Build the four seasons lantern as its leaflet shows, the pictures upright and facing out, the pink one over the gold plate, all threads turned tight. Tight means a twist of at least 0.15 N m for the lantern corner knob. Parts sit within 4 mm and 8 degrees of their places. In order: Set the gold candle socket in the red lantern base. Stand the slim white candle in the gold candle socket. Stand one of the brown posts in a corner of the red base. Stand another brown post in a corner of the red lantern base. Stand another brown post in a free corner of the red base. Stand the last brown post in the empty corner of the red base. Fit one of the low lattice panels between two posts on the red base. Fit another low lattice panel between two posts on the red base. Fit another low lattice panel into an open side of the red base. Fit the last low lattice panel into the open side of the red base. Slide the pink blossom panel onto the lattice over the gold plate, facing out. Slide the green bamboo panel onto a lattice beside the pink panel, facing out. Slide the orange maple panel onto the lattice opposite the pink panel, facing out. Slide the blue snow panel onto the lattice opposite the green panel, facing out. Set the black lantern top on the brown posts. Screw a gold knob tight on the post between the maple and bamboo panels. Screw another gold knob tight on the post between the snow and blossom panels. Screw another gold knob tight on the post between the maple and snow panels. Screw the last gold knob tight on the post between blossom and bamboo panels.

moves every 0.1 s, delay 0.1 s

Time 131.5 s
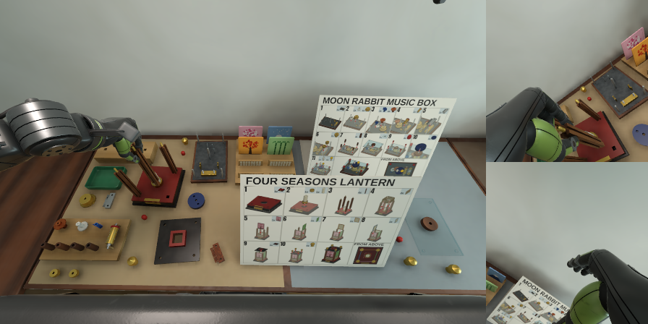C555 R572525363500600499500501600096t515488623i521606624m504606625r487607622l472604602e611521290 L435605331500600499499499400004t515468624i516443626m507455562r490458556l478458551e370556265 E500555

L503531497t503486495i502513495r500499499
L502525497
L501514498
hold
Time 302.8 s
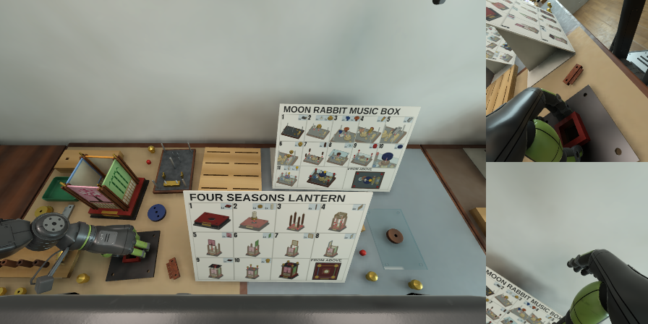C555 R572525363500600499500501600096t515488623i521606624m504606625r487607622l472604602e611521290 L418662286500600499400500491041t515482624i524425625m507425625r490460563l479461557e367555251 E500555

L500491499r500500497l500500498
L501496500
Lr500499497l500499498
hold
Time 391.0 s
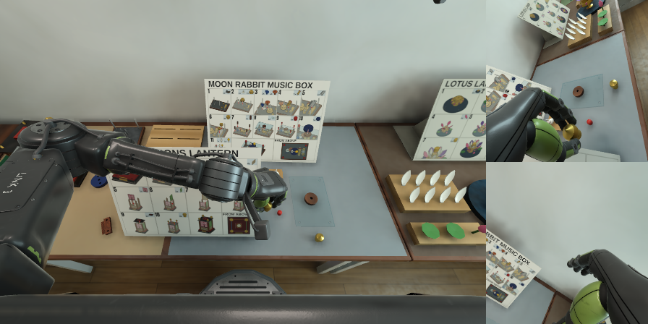C555 R571525362500600499500501600096t515488623i521606624m504606625r487607622l472604602e610521290 L513621309500600500415500448018t516472625i524439625m506440626r490457556l478458551e417569311 E500555

L470464509499493500500
L471469509500493500500e474476490
L475476508500495500500e478478490
L479489506500496500500e482490489
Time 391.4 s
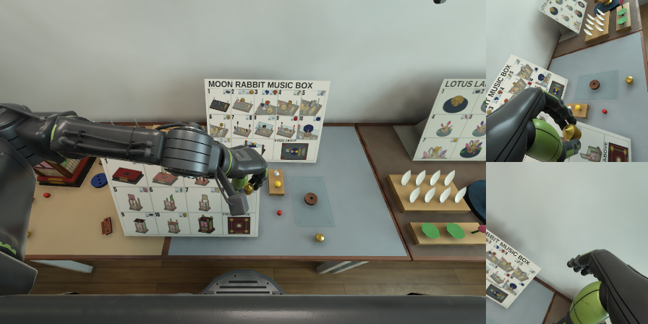C555 R572525362500600499500501600096t515488623i521606624m504606625r487607622l472604602e610521290 L501606313500600499421500439018t516472625i524439625m506440626r490457556l478458551e405558308 E500555

L484500505500496500500e487498491
L491502503e494500495
Le498503498
L499499499
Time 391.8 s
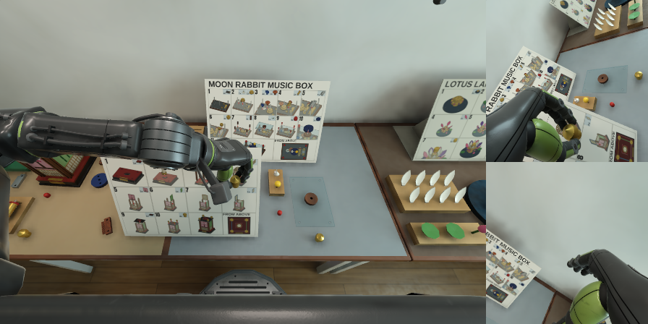C555 R572525362500600499500501600096t515488623i521606624m504606625r487607622l472604602e611521290 L494604316500600499424500435018t516472625i524439625m506440626r490457556l478458551e399556304 E500555

hold
hold
Rr500499500
R499498498i501500500m501500500r500480501l501492504
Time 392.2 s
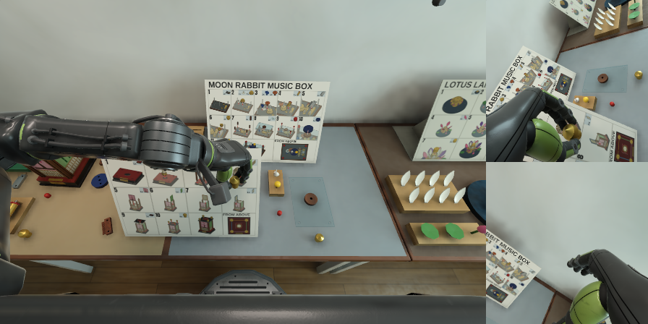C555 R572525362500600499500501600096t515488623i521606624m504606625r487606622l472604602e611521290 L494605316500600499424499435018t516472625i524439625m506440626r490457556l478458551e399557304 E500555

Ri502500500r501448487l503463506
Ri502500500m502500500r502438457l507439486
Rr502460448l506448460
Rr502488463l504475456
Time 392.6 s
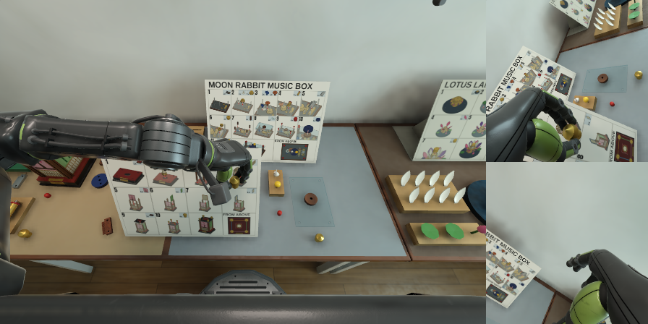C555 R572525362500600499500501600096t515488623i523606624m506606625r489540582l478542588e611521290 L494605316500600499424499435018t516472625i524439625m506440626r490457556l478458551e399557304 E500555

Rr501499488l500497475
Rr500500498l500500492
R499501499t500505501i500493501m500494500r500500497l500501495
R497514500500499500500t500512501i500485501m500488500
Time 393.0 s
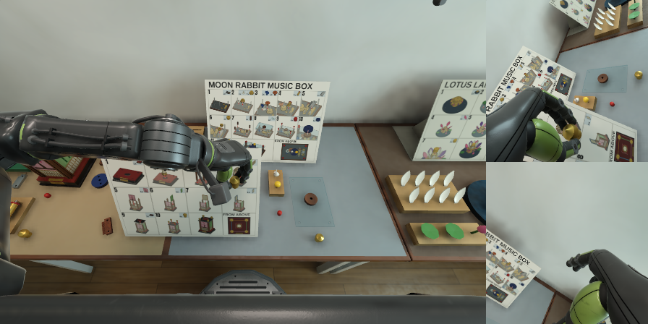C555 R572525362500600499500501600096t515489623i523603625m506605625r490540569l479538562e611522290 L494605316500600499424499435018t516472625i524439625m506440626r490457556l478458551e399557304 E500555

R495530502500497500500t500513501i501486501m500488500
R495542503500496500500t500513500i501489500m500488500
R494548502500496500500t500512500i500489500m500488500 Lt500487497m500508497
R494552500500496500500t500513500i500489500m500488500
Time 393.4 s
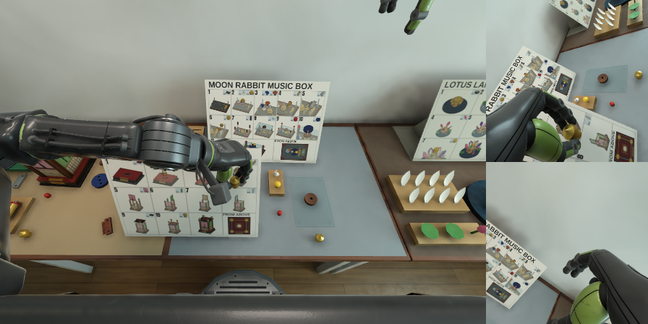C555 R570542364500600499495501600066t515506624i524585626m506588625r490540566l478539560e615530288 L494605316500600499424499435018t516472625i524439625m506440626r490457556l478458551e399557304 E500555

R493553497500496500500t500502500i500501500m500496500
R493552493500496500500t500512499i500496499m500495499r500500498l501500499
R493551490500496500500t500503500i500496500m500495500r500500499l501500500e511520488
R493551485500496500500t500503500i500495500e513517483
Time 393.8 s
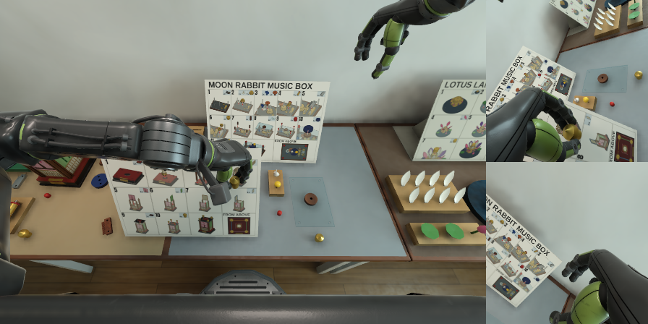C555 R567562362500600499490501599050t515516624i524580625m506581625r490540565l479539559e619538286 L494605316500600499424499435018t516473625i524439625m507440626r490457556l478458551e399557304 E500555

R493549481500496501500t501513498i499493499m500493499r500500499l500500499
R494547477500495500500t500502500i500498500m500499500r500500501l500500501
R494546474500495500500t500497500i500501500l500500501
R494545471500496500500l500500501
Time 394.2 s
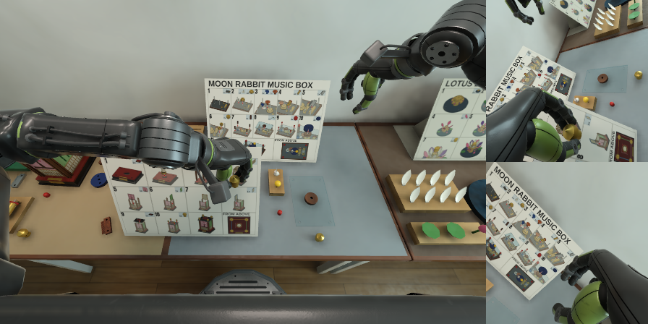C555 R565585353500600499482501598041t515520624i524575625m506576625r490540566l479539560e625547276 L494603316500600499424500435018t516473625i524439625m507440626r490457556l478458551e399556304 E500555

R494543468500496500500i500502500
R494541466500496500500
R495539464500496500500
R495538463500496500500
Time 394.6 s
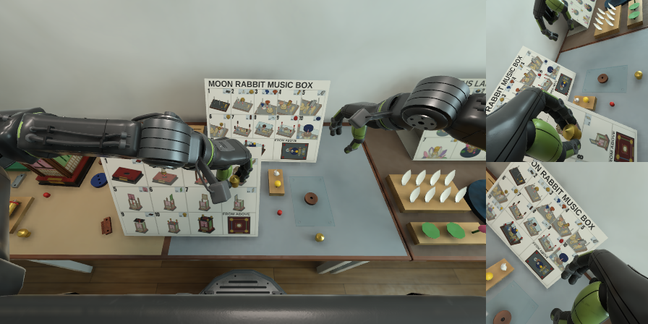C555 R563604339500600499476501597046t515516624i524577625m506577625r490540566l479539560e629552267 L494604316500600499424499435018t516473625i524439625m507440626r490457556l478458551e399556304 E500555

R495538462500495500500
R495538461500495500500
R495536462500496500500
R495537461500496500500
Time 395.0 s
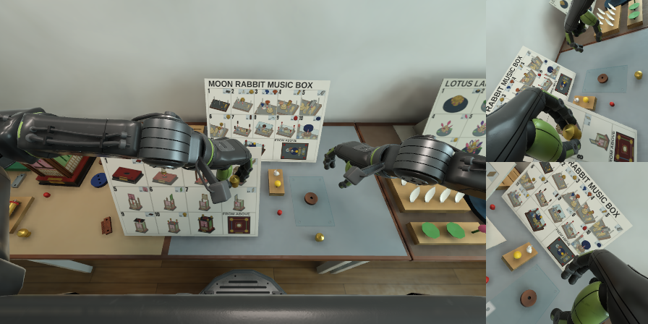C555 R561621323500600499470501595046t515516624i524577625m506577625r490540566l479539560e631555258 L494604316500600499424499435018t516473625i524439625m507440626r490457556l478458551e399556305 E500555

R496537461500496500500
R496536462500496500500
R495535464500495500500 Lt501487497i499504499m499508496
R496533468500496500500e500506497
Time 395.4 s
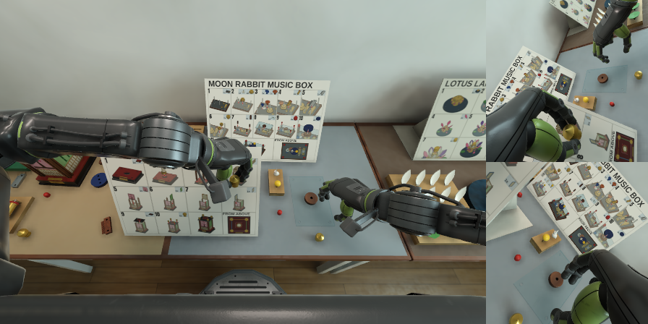C555 R559637307500600499464501593046t515516624i524577625m506577625r490540566l479539560e632557253 L494604316500600499424499435018t516473625i524439625m507440626r490457556l478458551e399556305 E500555

R497530474500497500500e498507502
R498526482500497500500
R498522488
R499512493500499500500
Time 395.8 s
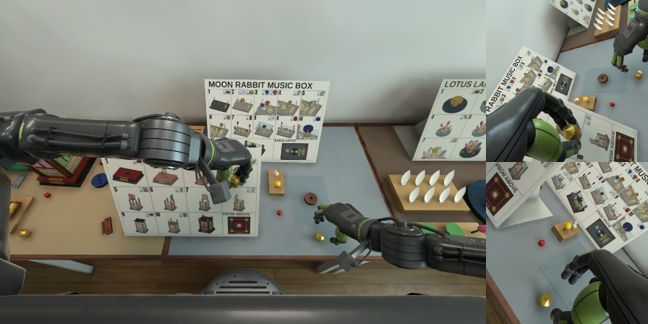C555 R559649299500600499460501592046t515516624i524577625m506577625r490540566l479539560e631561254 L494604316500600499424499435018t516473625i524439626m506441625r490457556l478458551e399557305 E500555

hold
hold
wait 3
R500499500
hold
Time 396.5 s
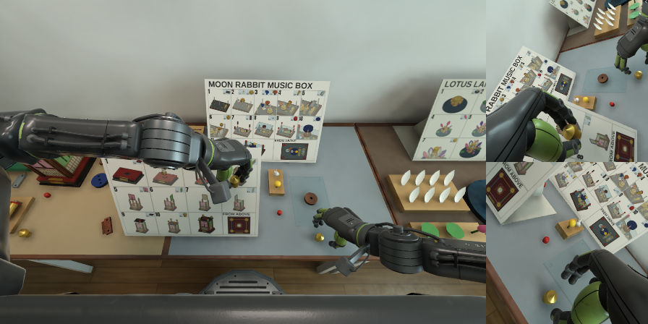C555 R559650298500600499460501592046t515516624i524577625m506577625r490540566l479539560e631562254 L494604316500600499424499435018t516473625i524439626m506441625r490457556l478458551e399557305 E500555

R499499500
R499499500
Lt499487496
hold
R498505499
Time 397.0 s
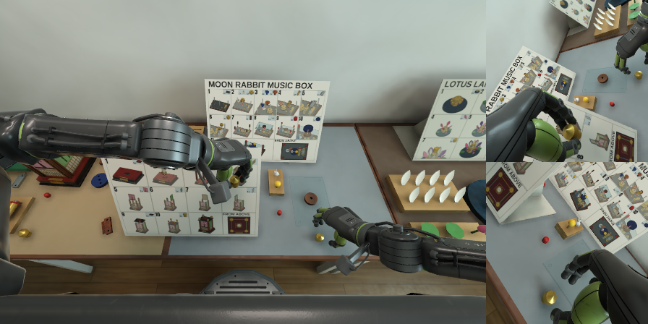C555 R559650299500600499460501592046t515516624i524577625m506577625r490540566l479539560e631562254 L494604316500600499424499435018t516472625i524439626m506440625r490457556l478458551e399557305 E500555

R497517499
R497525499
R498526499501500500500
R499519499
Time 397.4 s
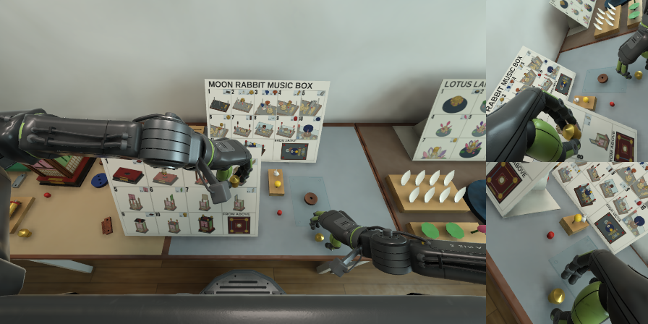C555 R558660299500600499460500592046t515516624i524577625m506577625r490540566l479539560e629568257 L494604316500600499424499435018t515472624i524439626m506440625r490457556l478458551e399557305 E500555

R499508499
R499501500
hold
Rt500505500i500495500m500495500
hold
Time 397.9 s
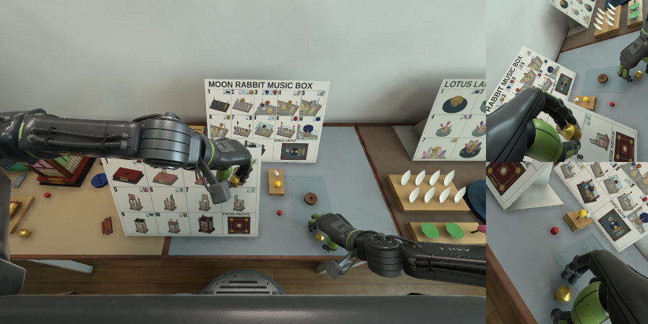C555 R558662299499600500460500592046t515516624i524577625m506577625r490540566l479539560e628569258 L494604316500600499424499435018t515472624i524439626m506440625r490457556l478458551e399557305 E500555

Rt500505500i500495500m500495500
Rt500504500i500495500m500495500
Ri500496500m500495500
Rt500503500i500495500m500495500
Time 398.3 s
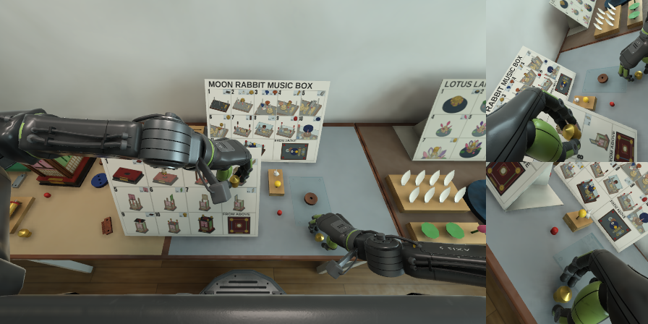C555 R558662299499600500460500592032t515523624i524570625m506570625r490540566l479539560e628569258 L494604316500600499424499435018t515472624i524439626m506440625r490457556l478458551e399557305 E500555

Rt500503500i500496500m500495500
Rt499503500i500495500m500495500
Rt499504500i500495500m500495500
Rt500504500i500495500m500495500
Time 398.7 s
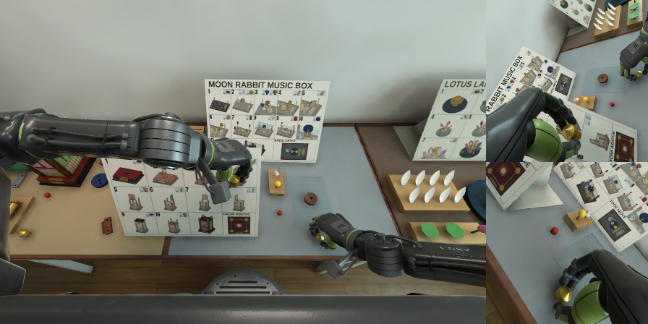C555 R558662299499600500460500592024t515525624i524565625m506564625r490540566l479539560e628569258 L494604316500600499424499435018t515472624i524439626m506440625r490457556l478458551e399557305 E500555

Rt500501500i500495500m500499500
Ri500499500m500499500
Rt501506499i500499499m500497499r500500499l500500499
Rt501511498i499497499m500495498r500500497l500500497
